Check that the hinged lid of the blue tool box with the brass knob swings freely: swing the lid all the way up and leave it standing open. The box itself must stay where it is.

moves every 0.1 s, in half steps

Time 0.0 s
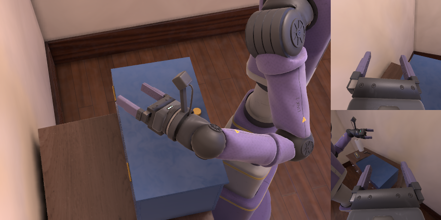C558 R521668470447507416415494553068e589696490 L489675369421507561558542570068e576696354

R504498501 L504498501
R504494501 L504494499
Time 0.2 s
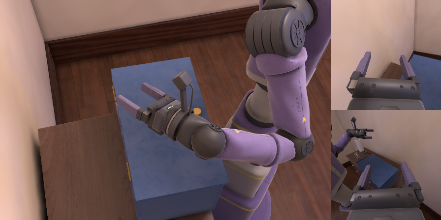C558 R521668470447507416415495553068e589696490 L489675369421507561558542570068e576696354

R502484499e508478510 L502484499e498486500
R502470499e515458516 L502470500e498470501
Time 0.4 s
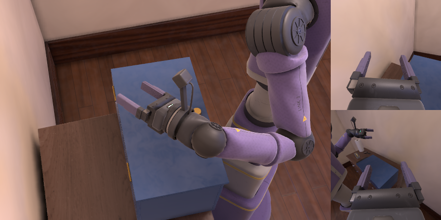C558 R521666470447507416415495553068e589694492 L489673369421507561558542570068e576694353

R504458501e514448518 L504458501e498460501
R504448501e508446518 L504448499e495458495
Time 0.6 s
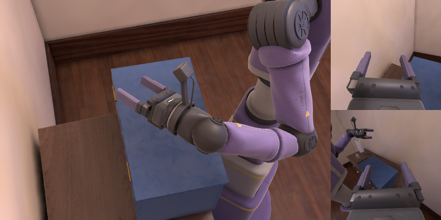C558 R521661470447507416415495553068e591688493 L489668369421507561558542570068e576690353

R504450501e505450514 L504450501e495460495
R504458501e504454507 L502458500e498462500
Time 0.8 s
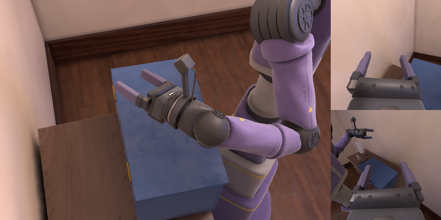C558 R521655470447507416415495553068e592683495 L489662369421507561558542570068e575685353

R502458499e504454507 L502458500e498460500
R502460499e504454507 L502458499e498460500
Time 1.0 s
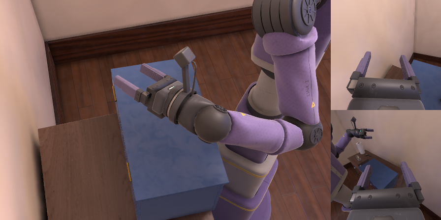C558 R521651470447507416415495553068e592677496 L489658369421507561558542570068e575681353

R504462501e505456505 L504460499e500462502
R504462501e505456505 L504460501e500462502
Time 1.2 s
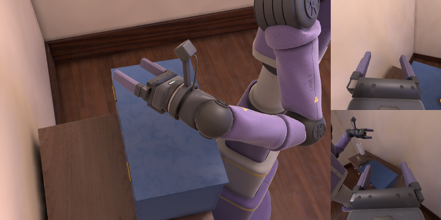C558 R521647470447507416415495553068e593673497 L489654369421507561558542570068e575677353

R504460499e504454507 L504460501e498460501
R504458499e504452507 L502458500e498460500
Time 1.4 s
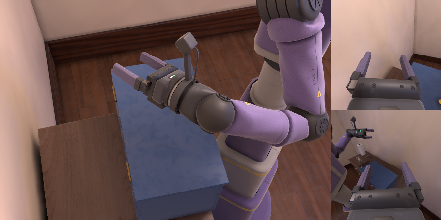C558 R521642470447507416415495553068e594667497 L489649369421507561558542570068e575672353

R504464501e507454506 L502464499e499462504
R502476500e507462504 L504478499e502470509
